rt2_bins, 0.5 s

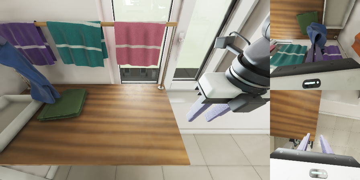R 334 -201 193, 17 0 -98, 0 -100 0, 46. L 533 478 358, 37 -3 -93, -14 99 -8, 6. Base. Head 0 42. Camera 154 0 467, 74 0 -67, 0 -100 0

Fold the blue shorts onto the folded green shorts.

0 128 128 128 128 128 128 163 129 96 105 130 149 123 241 128 128 128 128 128
